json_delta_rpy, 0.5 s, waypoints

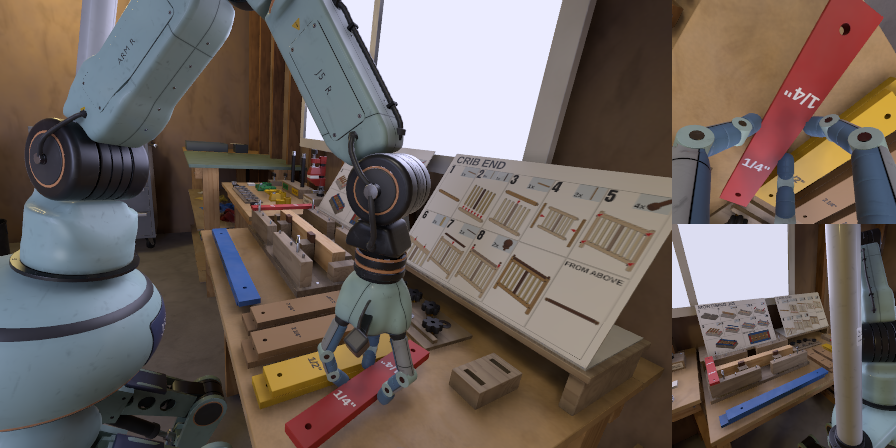R 290 -347 40, 0 0 -100, -26 96 0, 44, tips 0 -33 147, 24 16 146, -24 16 146. Base. Camera 88 -610 340, 45 85 -28, 89 -45 8

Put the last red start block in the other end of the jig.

{"arm": {"position": {"x": 39.4, "y": 100.6, "z": 31.5}, "rotation": {"roll": 0.3, "pitch": 0.3, "yaw": -4.3}, "grip": 0.20, "thumb": {"thumb_x": 0.0, "thumb_y": 8.6, "thumb_z": -2.2}, "index": {"index_x": -3.9, "index_y": -4.9, "index_z": -1.5}, "middle": {"middle_x": 3.7, "middle_y": -6.1, "middle_z": -1.3}}}
